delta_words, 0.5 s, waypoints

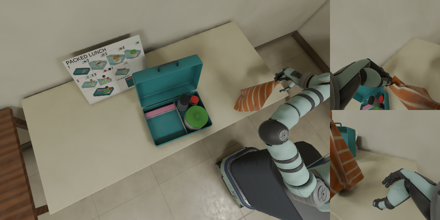R 719 902 461, -56 77 -30, -48 0 88, 44, tips 12 11 105, 18 67 106, 4 67 105. L 575 712 403, -10 98 14, 57 17 -80, 0, tips 12 -38 105, 19 -41 105, 4 -39 105. Base. Camera 1823, 5 95 32, 100 -5 0

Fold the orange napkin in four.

R open 1t500500500i500500500m500500500 L right 2 down 8 away 2 ccw 13t502487495i497509496m500504498 B500500500
